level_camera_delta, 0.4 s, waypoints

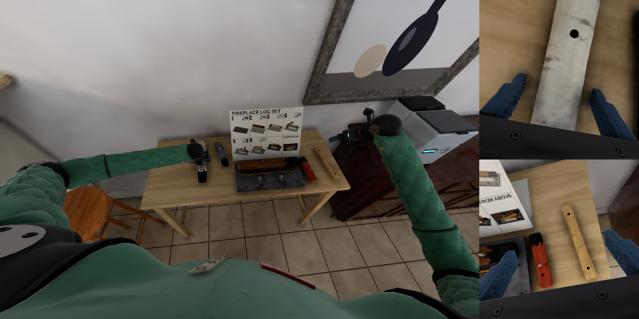R 490 560 557, -7 83 55, 99 0 12, 110. L -230 801 609, -6 91 42, 99 0 15, 81. Base. Head 9 52. Camera 1605, 0 79 61, 100 0 0

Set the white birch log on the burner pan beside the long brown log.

R500500500500500500500 L500500500500500500458 B500500500
